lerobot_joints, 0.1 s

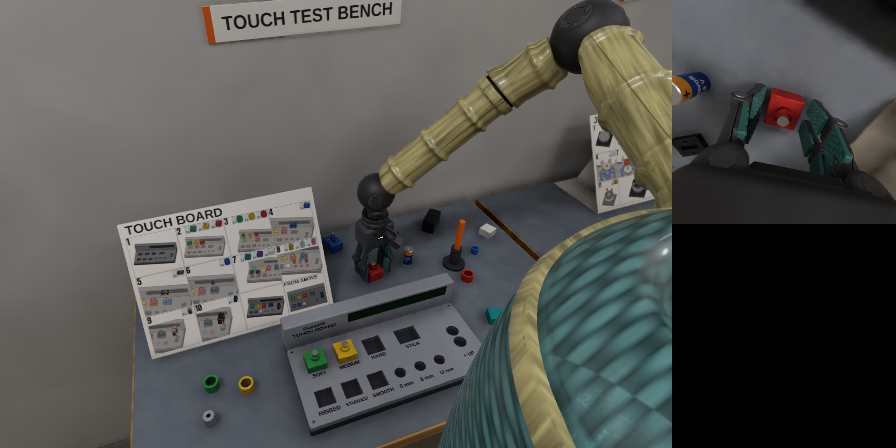R joints 111 30 34 103 -77 -44 59, 722 -194 35, 0 -1 -100, 1 100 -1, 55. Torso joints 741. Base. Camera 48 269 799, 70 -37 -61, -48 -88 -1
{"j1.pos": 111.0, "j2.pos": 29.5, "j3.pos": 34.4, "j4.pos": 102.5, "j5.pos": -77.1, "j6.pos": -44.1, "j7.pos": 59.1, "grip.pos": 49, "t1.pos": 741.5, "forward.pos": 0.0, "left.pos": 0.0, "turn_left.pos": 0.0}

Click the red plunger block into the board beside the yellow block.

{"j1.pos": 111.0, "j2.pos": 29.5, "j3.pos": 34.4, "j4.pos": 102.5, "j5.pos": -77.1, "j6.pos": -44.1, "j7.pos": 59.0, "grip.pos": 14, "t1.pos": 741.4, "forward.pos": 0.0, "left.pos": 0.0, "turn_left.pos": 0.0}
